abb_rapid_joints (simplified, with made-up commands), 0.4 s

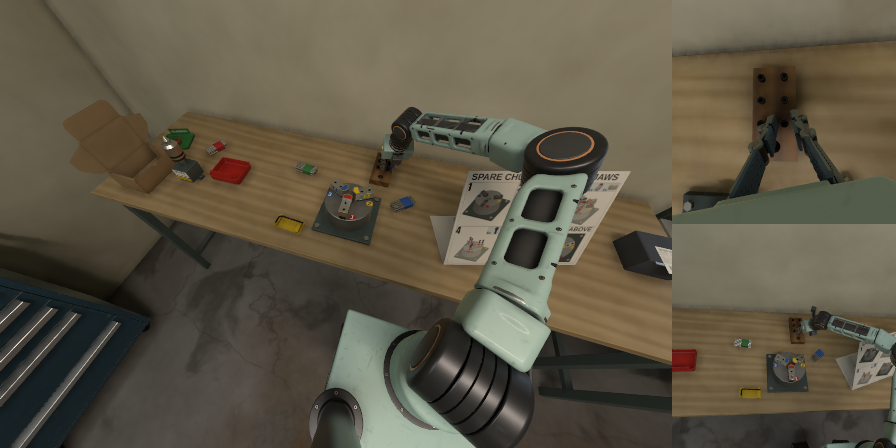R joints 22 73 65 83 -89 52 49, 703 165 894, 41 8 -91, 24 -97 2, 25. Torso joints 393. Base. Camera -13 156 1516, 52 17 -84, 31 -95 0
MoveAbsJ [22.4,72.6,65.5,83.1,-88.8,51.9,49.3], v10, fine, tool0;
g_MoveTo 25.0;
Set_torso [393.2];
Set_base [0.0,0.0,0.0];

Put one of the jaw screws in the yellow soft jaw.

MoveAbsJ [22.4,72.5,65.5,83.3,-88.8,51.8,49.5], v10, fine, tool0;
g_MoveTo 0.0;
Set_base [0.0,0.1,0.0];
